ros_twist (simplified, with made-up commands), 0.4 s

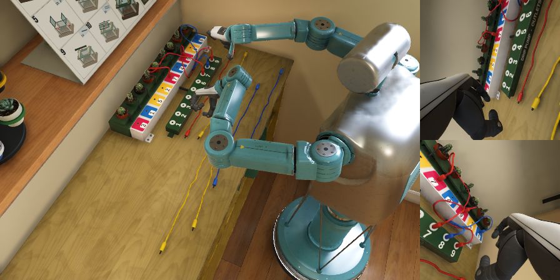R 750 -80 973, 23 -39 -89, 97 10 20, 27, tips 16 18 106, 16 76 107, 6 44 74. L 578 242 936, -7 54 -84, -99 -13 -1, 11, tips 18 -28 106, 17 -66 107, 6 -43 74. Base. Camera -50 894 2035, 38 -44 -81, -75 -66 0

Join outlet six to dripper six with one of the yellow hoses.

right_twist: {linear: {x: -0.011, y: -0.180, z: -0.132}, angular: {x: -0.42, y: 0.11, z: 0.25}}
right_gripper: {position: 0.021}
right_thumb: {thumb_x: 0.000, thumb_y: 0.004, thumb_z: -0.001}
right_index: {index_x: 0.001, index_y: -0.013, index_z: 0.000}
right_middle: {middle_x: 0.000, middle_y: 0.000, middle_z: 0.000}
left_twist: {linear: {x: -0.002, y: 0.010, z: -0.186}, angular: {x: 0.00, y: 0.00, z: 0.01}}
left_gripper: {position: 0.011}
left_thumb: {thumb_x: 0.000, thumb_y: 0.000, thumb_z: 0.000}
left_index: {index_x: 0.000, index_y: 0.000, index_z: 0.000}
left_middle: {middle_x: 0.000, middle_y: 0.000, middle_z: 0.000}
cmd_vel: {linear: {x: -0.001, y: 0.001}, angular: {z: 0.000}}
